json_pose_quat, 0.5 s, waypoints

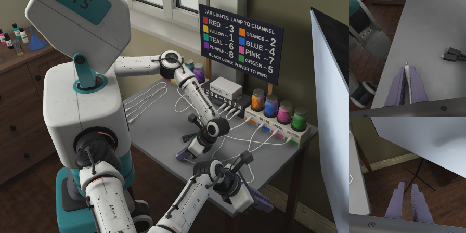R 470 -350 952, 65 0 -76, 0 -100 0, 17. L 328 73 797, -46 43 -78, 69 73 0, 12. Base. Camera 120 -908 1801, 16 77 -62, 96 -27 -9
{"right": {"position": [0.470, -0.350, 0.952], "rotation": [0.000, -0.939, 0.002, -0.344], "gripper": 0.017}, "left": {"position": [0.328, 0.073, 0.797], "rotation": [0.311, -0.348, -0.876, -0.124], "gripper": 0.012}, "base": [0.000, 0.000, 0.000]}

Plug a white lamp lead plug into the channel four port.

{"right": {"position": [0.471, -0.350, 0.952], "rotation": [-0.001, -0.939, 0.006, -0.344]}, "left": {"position": [0.329, 0.073, 0.812], "rotation": [0.310, -0.348, -0.876, -0.123], "gripper": 0.000}}
